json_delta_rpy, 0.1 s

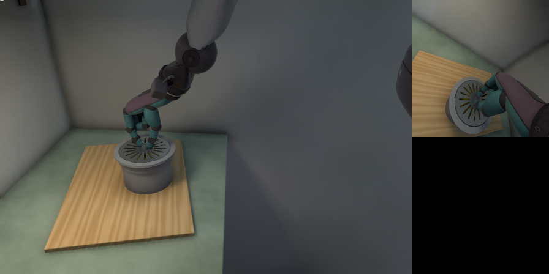R 611 -1 930, 3 -1 -100, 100 0 3, 1, tips 15 35 124, 16 58 125, 7 45 63, -10 42 56, -22 42 51. Base. Camera 308 493 1262, 27 -83 -49, -95 -31 0

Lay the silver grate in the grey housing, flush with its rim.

{"arm": {"grip": 0.03, "thumb": {"thumb_x": -0.5, "thumb_y": -4.2, "thumb_z": 0.6}, "index": {"index_x": -0.5, "index_y": 4.2, "index_z": 0.6}}}
